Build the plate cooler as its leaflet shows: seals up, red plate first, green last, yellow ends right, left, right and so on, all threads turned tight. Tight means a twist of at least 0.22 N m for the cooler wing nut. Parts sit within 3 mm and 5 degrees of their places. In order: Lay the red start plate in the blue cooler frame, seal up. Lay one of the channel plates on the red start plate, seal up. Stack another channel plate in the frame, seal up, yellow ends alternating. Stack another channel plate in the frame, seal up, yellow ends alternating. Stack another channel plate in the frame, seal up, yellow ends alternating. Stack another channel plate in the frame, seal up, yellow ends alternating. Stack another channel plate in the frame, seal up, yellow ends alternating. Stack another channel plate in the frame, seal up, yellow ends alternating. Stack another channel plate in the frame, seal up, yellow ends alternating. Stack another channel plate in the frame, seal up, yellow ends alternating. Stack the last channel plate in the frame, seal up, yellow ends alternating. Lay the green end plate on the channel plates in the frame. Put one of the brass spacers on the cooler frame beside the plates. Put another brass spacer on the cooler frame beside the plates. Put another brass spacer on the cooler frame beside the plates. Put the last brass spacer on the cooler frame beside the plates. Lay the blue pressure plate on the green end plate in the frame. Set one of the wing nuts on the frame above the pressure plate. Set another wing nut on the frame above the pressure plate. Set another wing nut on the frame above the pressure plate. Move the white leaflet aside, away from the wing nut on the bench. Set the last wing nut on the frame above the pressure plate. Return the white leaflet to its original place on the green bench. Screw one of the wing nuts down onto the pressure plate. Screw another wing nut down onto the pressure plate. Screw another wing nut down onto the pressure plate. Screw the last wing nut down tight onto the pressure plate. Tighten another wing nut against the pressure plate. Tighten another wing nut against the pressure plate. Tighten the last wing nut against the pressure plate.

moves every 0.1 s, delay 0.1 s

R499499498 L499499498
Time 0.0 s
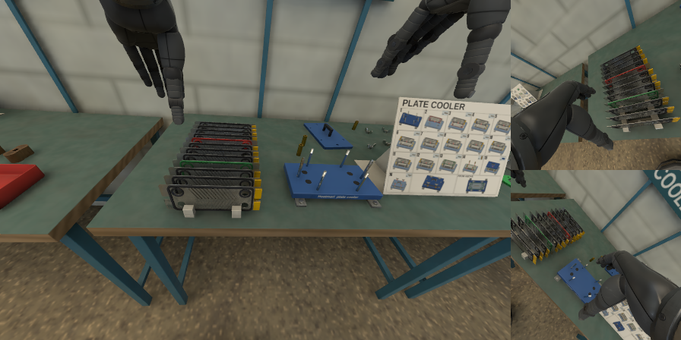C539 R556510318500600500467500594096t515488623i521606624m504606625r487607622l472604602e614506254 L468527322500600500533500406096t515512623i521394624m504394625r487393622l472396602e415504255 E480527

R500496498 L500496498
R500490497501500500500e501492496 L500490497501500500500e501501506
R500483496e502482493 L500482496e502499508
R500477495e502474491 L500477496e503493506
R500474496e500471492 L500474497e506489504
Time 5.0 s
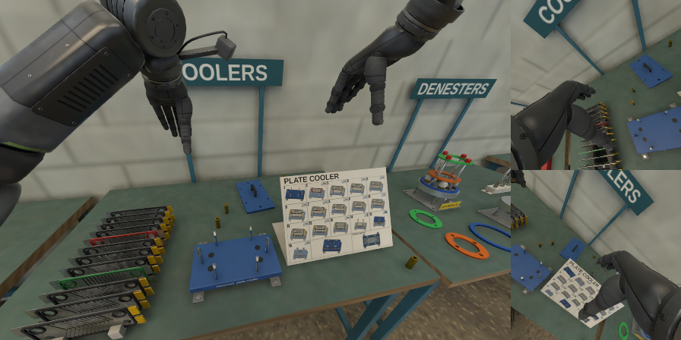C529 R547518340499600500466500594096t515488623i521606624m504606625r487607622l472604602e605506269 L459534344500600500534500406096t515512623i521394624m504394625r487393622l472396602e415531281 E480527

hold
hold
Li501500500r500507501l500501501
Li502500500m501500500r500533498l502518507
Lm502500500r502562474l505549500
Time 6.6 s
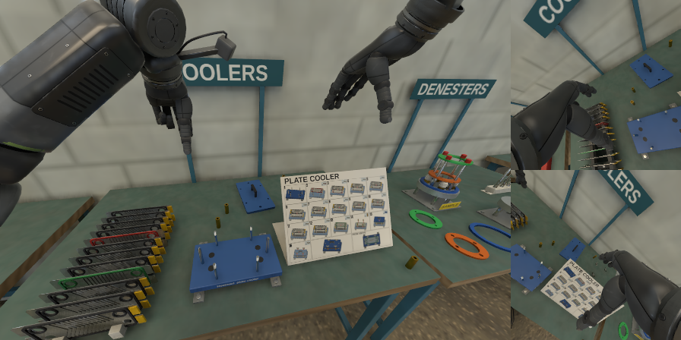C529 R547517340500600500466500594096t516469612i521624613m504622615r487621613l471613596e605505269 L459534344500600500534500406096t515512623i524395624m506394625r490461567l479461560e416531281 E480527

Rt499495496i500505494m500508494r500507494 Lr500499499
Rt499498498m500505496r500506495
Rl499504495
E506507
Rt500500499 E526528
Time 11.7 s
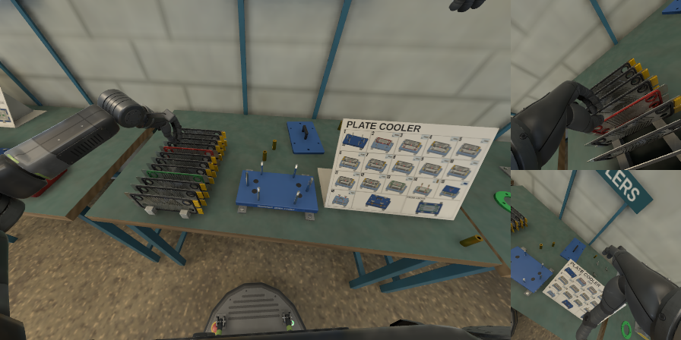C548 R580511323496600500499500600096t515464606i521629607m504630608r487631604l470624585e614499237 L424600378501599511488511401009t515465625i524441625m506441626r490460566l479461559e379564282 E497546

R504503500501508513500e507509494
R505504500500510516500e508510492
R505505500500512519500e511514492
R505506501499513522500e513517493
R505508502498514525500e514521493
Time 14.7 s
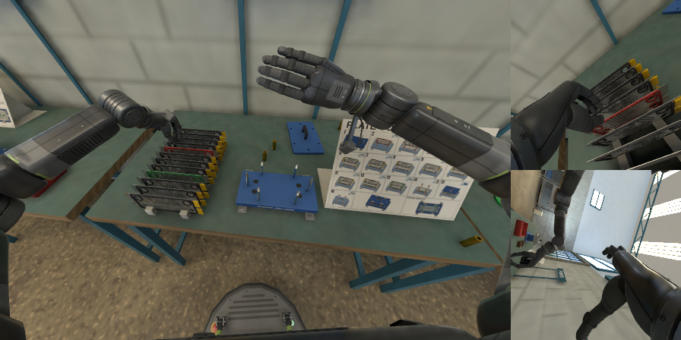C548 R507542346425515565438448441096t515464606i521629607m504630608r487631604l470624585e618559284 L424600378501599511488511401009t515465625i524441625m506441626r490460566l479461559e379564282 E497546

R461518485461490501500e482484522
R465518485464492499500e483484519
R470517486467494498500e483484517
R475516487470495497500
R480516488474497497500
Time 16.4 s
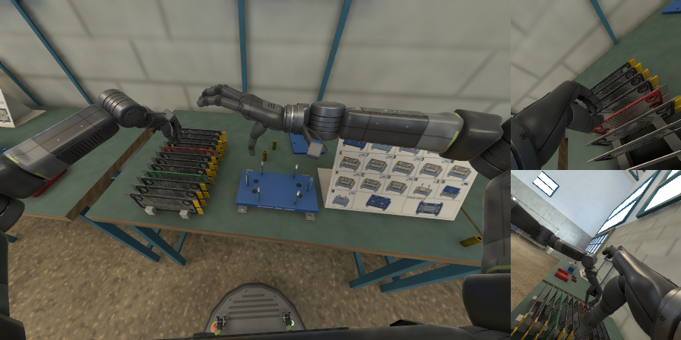C548 R481561333422562510439421508096t515464606i521629607m504630608r487631604l470624585e604544298 L424600378501599511488511401009t515465625i524441625m506441626r490460566l479461559e379564282 E497546

R502506510t500512510i500488510m500488510r500488510l502489511
R503512520i500488509m500489509r500488509l501489509
R504517528t500507505i500488508m500488508r500488508l500495504
R505520532t500505503i500494504m500495504r500495503l500497502
R505519530t500504502i500495503m500495503r500496503
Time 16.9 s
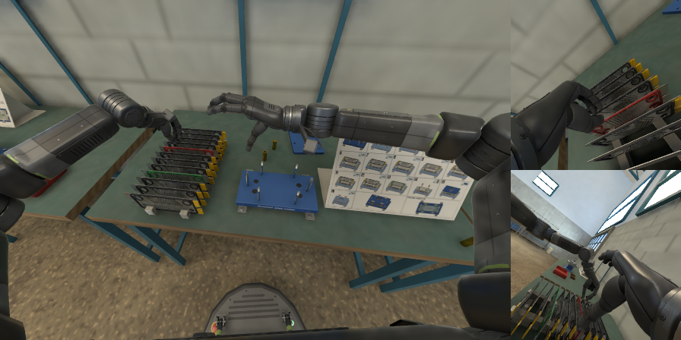C548 R482567343422562510439421508096t515477617i521614619m504615621r487614617l472610598e602547300 L424600378501599511488511401009t515465625i524441625m506441626r490460566l479461559e379564282 E497546

R504514523t500504502
R503509515t500502502i500497502m500497501
R502503506t500507502i500493503m500495502
R501500501500500500500t500498499i501500500m500499500
Rt500501500i500502499m500501500
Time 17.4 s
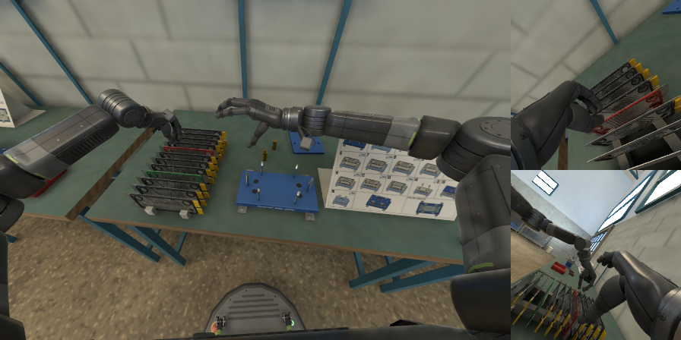C548 R484573352422562510439421508096t515484621i521607623m504609623r488612619l472609599e598551303 L424600378501599511488511401009t515465625i524441625m506441626r490460566l479461559e379564282 E497546

hold
R501499499
hold
R502498498
hold
hold
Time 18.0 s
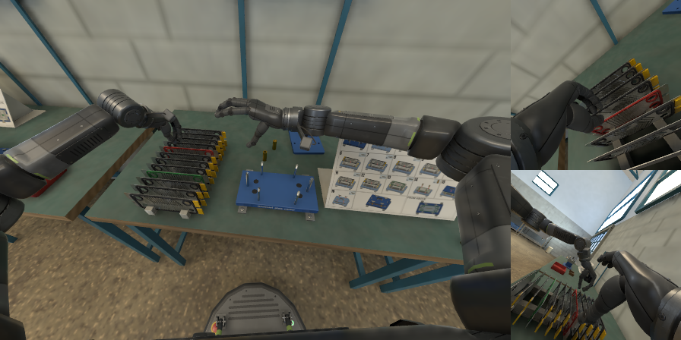C548 R484573352422562509439421508096t515483620i521611622m504611623r488612619l472609599e598550303 L424600378501599511488511401009t515465625i524441625m506441626r490460566l479461559e379564282 E497546

hold
L501505499
L501513499
L502519499
L502521499
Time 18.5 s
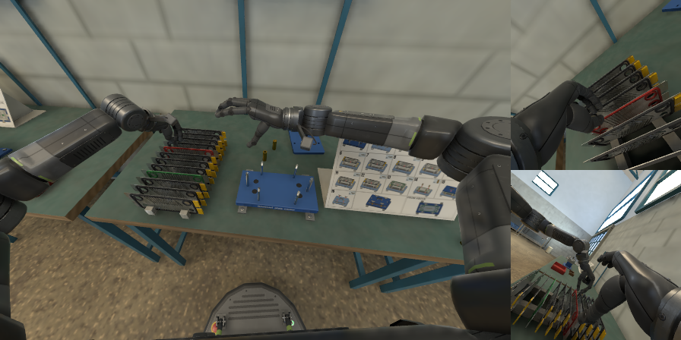C548 R484573352422562509439421508096t515483620i521611622m504611623r488612619l472609599e598550303 L425604378501599511488511401009t515465625i524441625m506441626r490460566l479461559e379566282 E497546

L501520499
L501516499
L501512499
L500508499
L500504499m501498500
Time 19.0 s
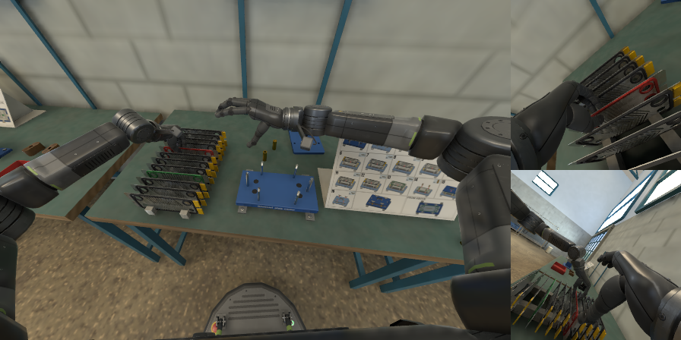C548 R484573352422562509439421508096t515483620i521611622m504611623r488612619l472609599e598550303 L425613378501599511488511401008t515465625i524441625m506443625r490460566l479461559e380570281 E497546

hold
Lm501496501
Lm500495501
Lt500496499i500502500m500499501
Lt500494500i500504500m500502501
Li500505500
Lt500496500i500505500m500503501
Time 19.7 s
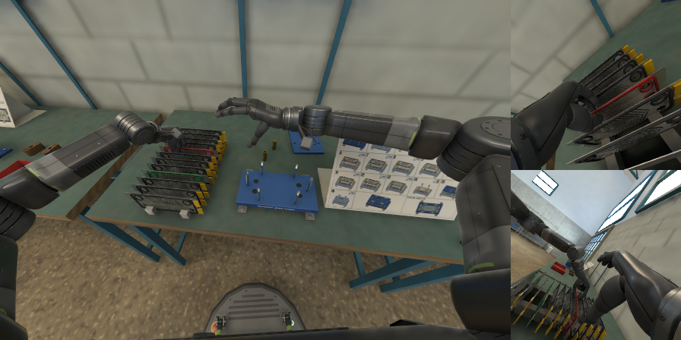C548 R484573352422562509439421508096t515483620i521611622m504611623r488612619l472609599e598550303 L425614378501599511488511401003t515462625i524444625m506445625r490460566l479461559e380570281 E497546

Lt500501499i500505500m500498500
Lt500493498i499502499m500502499
Lt501484495i498505498m499506497r500500498l500500498
Lt502476491i497507496m499509496r500500497l501500497
Li498510496m499510495
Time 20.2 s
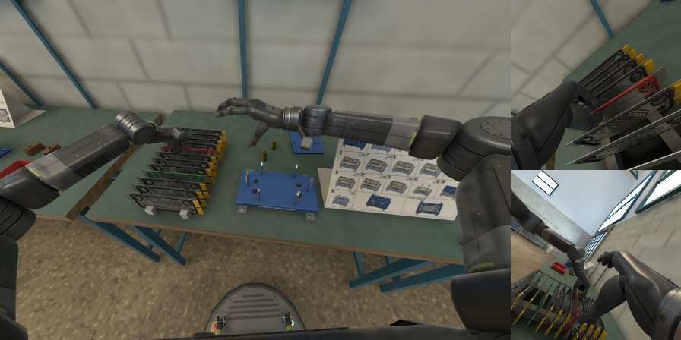C548 R484573352422562509439421508096t515483620i521611622m504611623r488612619l472609599e598550303 L425614378501599511488511401000t515461624i524446626m506446625r490460566l479461559e380570281 E497546

Lt503478491i498511495r500500497l501499497
L500496499t503479491r500500497
L500491499l500500498e499494501
L501483499r500500497l500500498e499491501
L501474499e499491501
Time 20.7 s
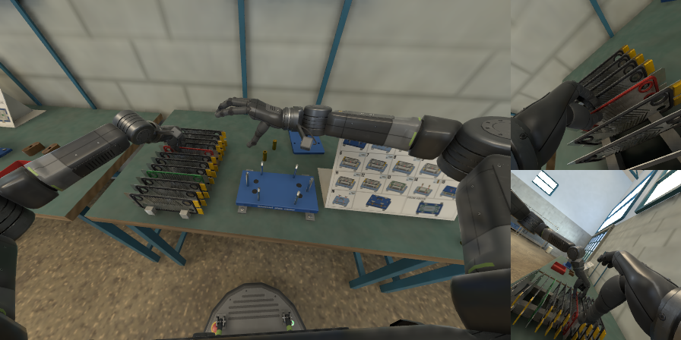C548 R484573352422562509439421508096t515483620i521611622m504611623r488612619l472609599e598550303 L425612378501599511488511401000t515459624i524446625m506446625r491460561l479460555e380568281 E497546

L501466499r500499497l500499498e499488502
L501458499e500484504
L502452499e502480506
L505452497499497498500r499499499l500499499
L509457493497491497500
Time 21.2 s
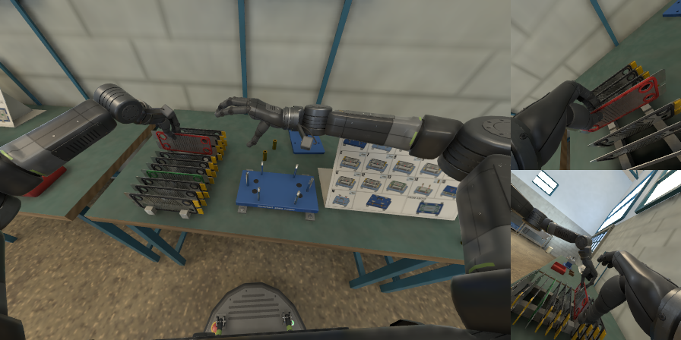C548 R484573352422562509439421508096t515483620i521611622m504611623r488612619l472609599e598550303 L425594378501599511488511401000t515459624i524446625m506446625r491459558l479459552e380562282 E497546

L516470487493483495500
L522482483490476492500r500499499l500499499
L527490480488471491500
L527492479487470490500
L528494478487469490500
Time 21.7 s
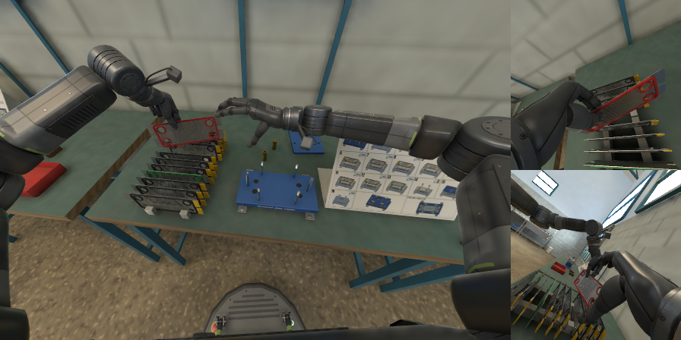C548 R484573352422562509439421508096t515483620i521611622m504611623r488612619l472609599e598550303 L436580369513599498528494404000t515459624i524446625m506446625r490458556l478458551e387554290 E497546

L528494477487468490500e520492517
L528494477487468490500e520490516
L527494477487469490500e517485512
L528494476486469490500e514478508
L527494476486469490500e514474507
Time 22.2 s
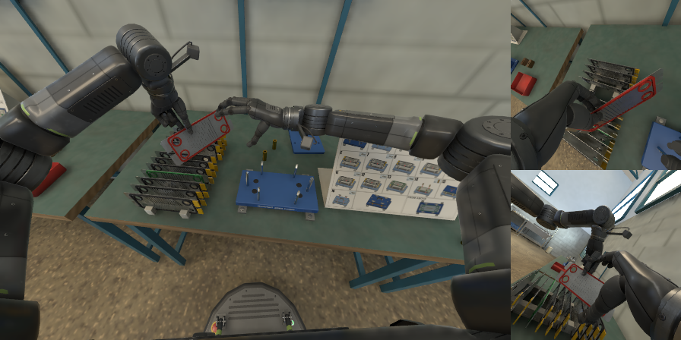C548 R484573352422562509439421508096t515483620i521611622m504611623r488612619l472609599e598550303 L449578358533594489568468434000t515459624i524446625m506446625r490458556l478458551e394550296 E497546

L526495477487469490500e510473504
L524496479488472491500e508475500
L518496483491478493500e506478499
L512496488494486495500e504485499
L505498494497493497500e501494499
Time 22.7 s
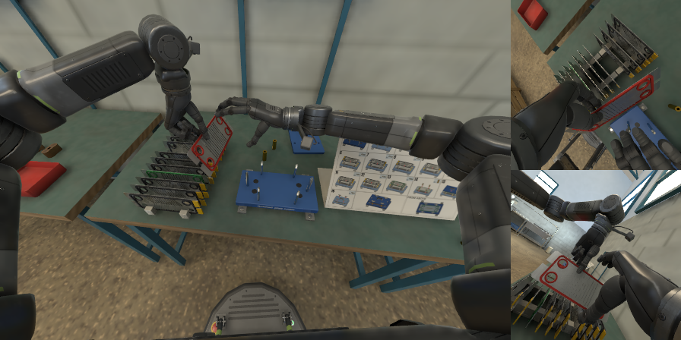C548 R484573352422562509439421508096t515483620i521611622m504611623r488612619l472609599e598550303 L462575347552585492583447483000t515459624i524446625m506446625r490458556l478458551e399537298 E497546

L501499498e502498501
hold
hold
hold
hold
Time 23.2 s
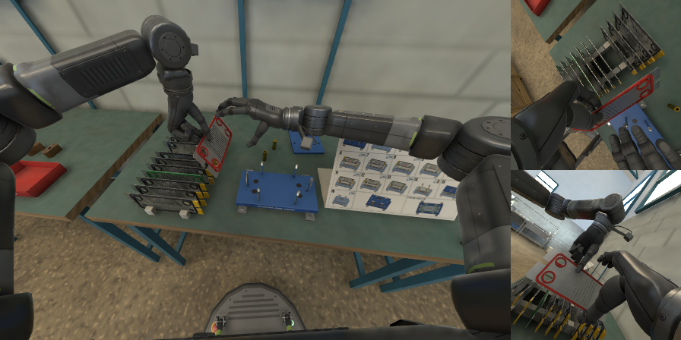C548 R484573352422562509439421508096t515483620i521611622m504611623r488612619l472609599e598550303 L464575346555583493583445490000t515460624i524446625m506446625r490458556l478458551e399535297 E497546

L500498498
hold
hold
hold
R495504499499500503500
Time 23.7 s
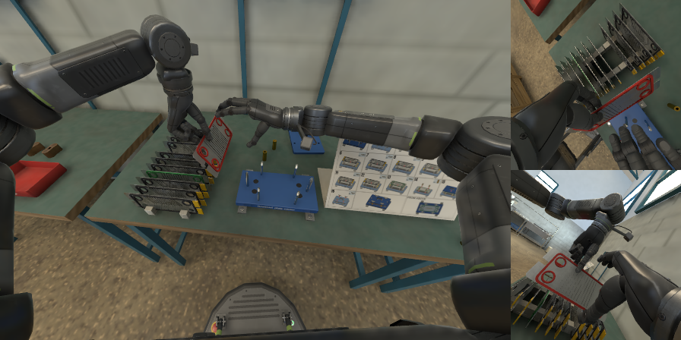C548 R484573352422562509439421508096t515483620i521611622m504611623r488612619l472609599e598550303 L464575346555583493583445490000t515460624i524446625m506446625r490458556l478458551e399535297 E497546

R489509500498499505500
R482516502497499507500
R477519502496499509500
R476520501497500507500
R478515501499500504500 L500499498
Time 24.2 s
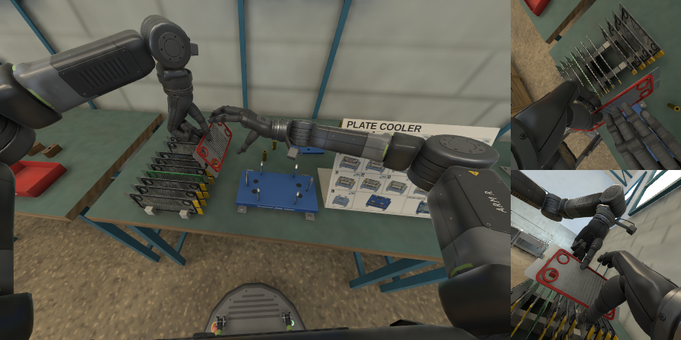C548 R476580353415553505448415511096t515483620i521611622m504611623r487612619l472609599e592562306 L464575346555583493583445490000t515460624i524446625m506446625r490458556l478458551e399535297 E497546

R483509500 Li497512495r500499499
R489506499500500501500
R495502498
R499500499
hold
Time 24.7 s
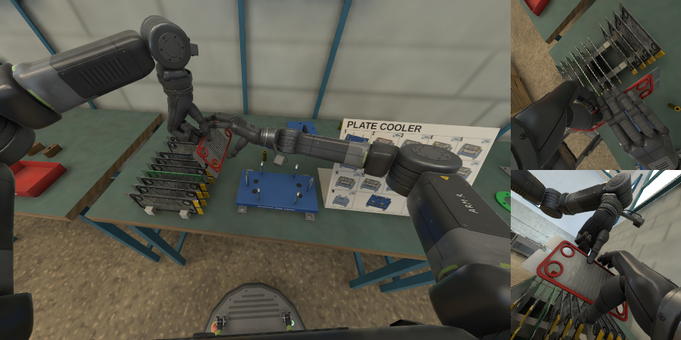C548 R469584353414551505450414512096t515483620i521611622m504611623r488612619l472609599e585569308 L464575346555583493583445490000t515460624i524446625m506446625r490457556l478458551e399535297 E497546

hold
Rt500506503i500497502m500494502r500493502l499498502
Rt501509503i501492502m500492501r499492502l498497502
Rt502509503i502492503m499492501r498492502 L500498499t501479492
Rt502515504i502492503m499492501r497492502l499498502
Rt502514504i501492502m499492501r498492502l500498502
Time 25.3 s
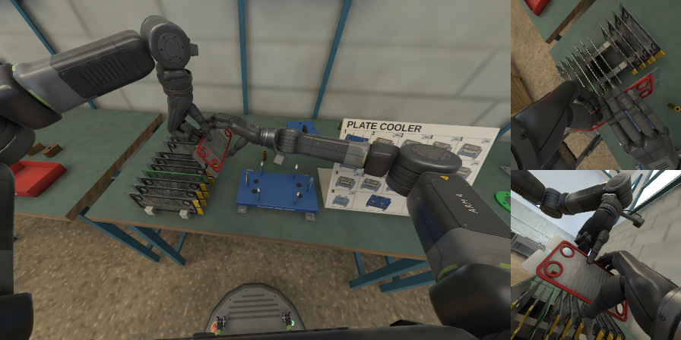C548 R469584353414551505450414512096t516492623i522603624m503603624r486604621l470606601e585569308 L464575346555583493583445490000t515460625i524446625m506447624r490457556l478458551e399535297 E497546

Rt502514503i500492502m500492501r500492501
Rt502516502i500492502m500493500r501492501
Rt502519502i500492502m500493501r501492501l501496502
Rm500492500r501492501l501495502
Rm501492500l501495503
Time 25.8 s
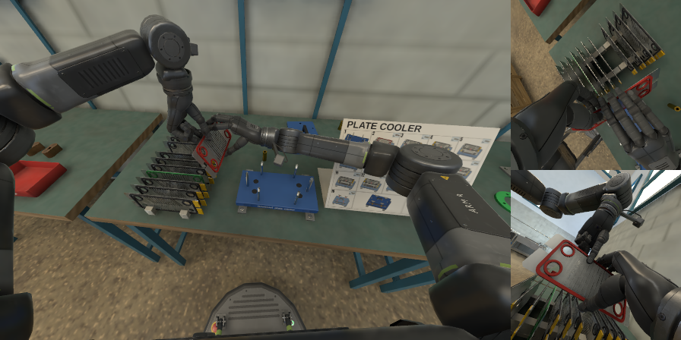C548 R469584353414551505450414511085t519498626i523601626m503595625r485597623l471601604e585569308 L464575346555583493583445490000t515460625i524446625m506447624r490457556l478458551e399535297 E497546

Ri500494501l501498501
Rt498519502m501495500r500495500
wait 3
Lt502479491i497513495m500508497
hold
hold
Lt501489496i498506497m500504498
R499499498 Lt499500500i500500499m499500500
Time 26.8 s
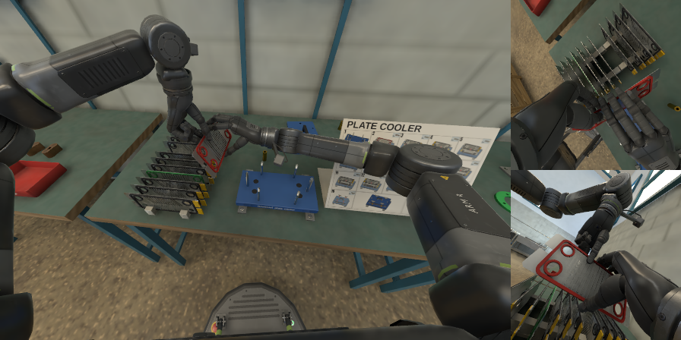C548 R469584353414551505450414511084t519498626i523600625m504594625r485596622l472597606e585569308 L464575346555583493583445490000t515460625i524446626m506447625r490457556l478458551e399535297 E497546

Lt500501500i500499500m499499500
Lt500501500i500498500m500498500
Lt500502500i500498500m500498500
Lt500502500i500498500m500497500
Lt500509500i500492500m500491500r500501504l501502502
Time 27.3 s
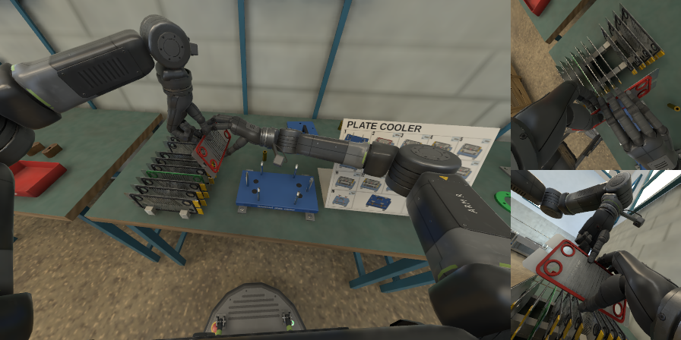C548 R469585353414551505450414512084t519498626i523600625m504594625r485596622l472597606e585569308 L464575346555583493583445489005t515462625i524442625m506444625r490457556l478458551e399535297 E497546

Li500492500m500489500l500501502
Lt500506499i500495500m501493500r500502507l500501504
Li500499500m500499500r500501504l500501503
Ll501503504
Lm500502500r500500502l501502503
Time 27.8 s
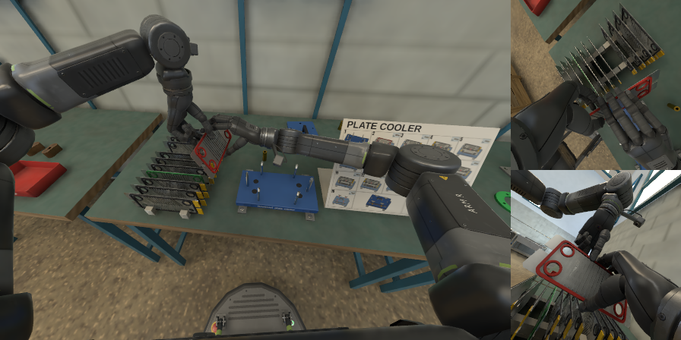C548 R469585353414551505450414512084t519498626i523600625m504594625r485596622l472597606e585569308 L464575346555583493583445489020t515470624i524436626m506435625r490459562l478460555e399535297 E497546

R502499499 L499497499l501501504
R503501499 L497493499r500500502e500493498
R508505497498503498500 L492487501500501500500r500500502e500486496
R516508494496507496500 L487481505501503501500e498486494
R524509492492514492500 L482484515504510503500e500491497
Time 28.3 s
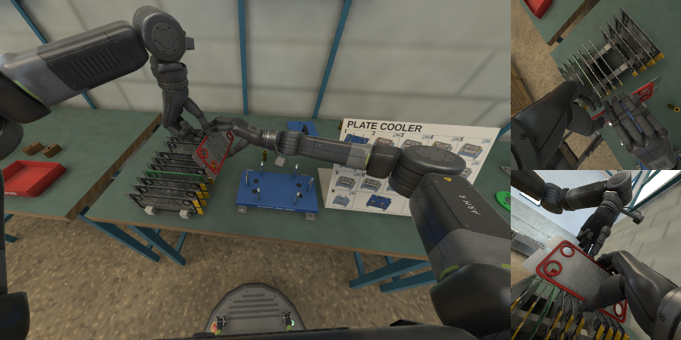C548 R471586353415553506449415515084t519498626i523600625m504594625r485596622l472597606e587569307 L462571347555583493583445488020t515470624i524436625m506436625r490459565l479461559e399532296 E497546

R531509490487522488500 L479496529507520505500e503497501
R534509488483527484500 L477508542510529508500
R535509488482529482500 L477517550512535509500
R535508489482530482500 L476522554513537510500
R534508489482530482500 L475524554514538510500
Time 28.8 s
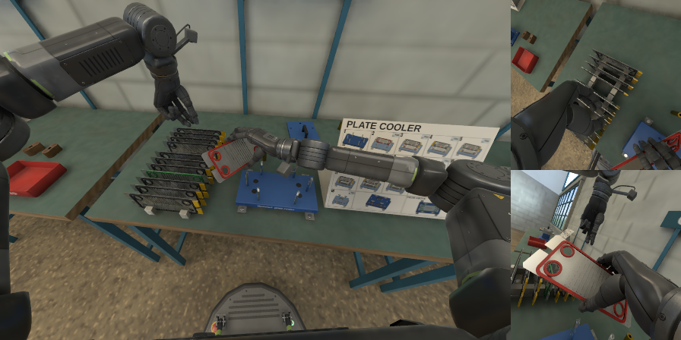C548 R490593348442578523448443564084t519498626i523600625m504594625r485596622l472597606e605570295 L448575370536592483569462438020t515470624i524436625m506436625r490459565l479461560e401534298 E497546

R533508490481530481500 L475524554514538511500
R533508491481531481500 L475524553515538511500
R532509491482530482500 L477523551514537510500
R531508492483528483500 L479522547513534509500
R529508494484526483500 L481523542512531508500
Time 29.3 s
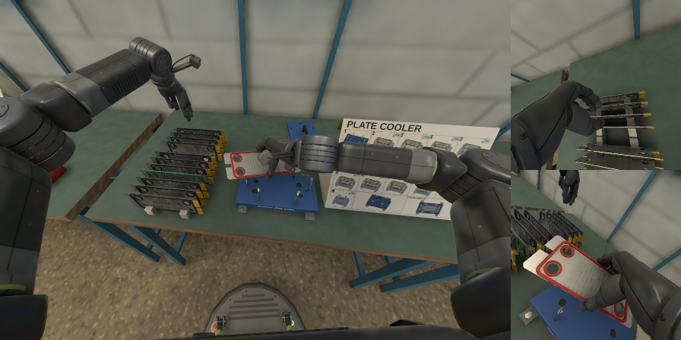C548 R508599343478596515479480596084t519498626i523600625m504594625r485596622l472597606e603564298 L435587395511599488521486403020t515470624i524436625m506436625r490459565l479461560e406542303 E497546

R525509495486522485500e481486514 L484525534510525506500
R520510496489518488500 L488527525508518505500
R512508497493511493500 L495523512505510503500
R505505499497505497500 L499516503
R501502499
